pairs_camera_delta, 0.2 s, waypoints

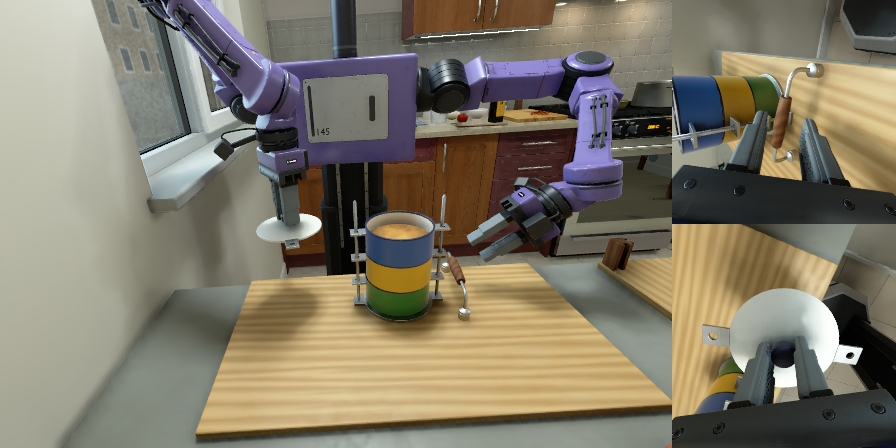R -88 -17 591, 6 91 42, -52 -33 79, 25. L 280 43 624, -75 57 35, 66 70 26, 36. Base. Camera 422, -6 -91 -42

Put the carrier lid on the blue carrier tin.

R: position x=+25 y=-52 z=-29 rotation rx=-1.1 ry=-16.2 rz=-7.5 grip=-10 | L: position x=+0 y=+0 z=+0 | base forward=+0 left=+0 turn_left=+0.0
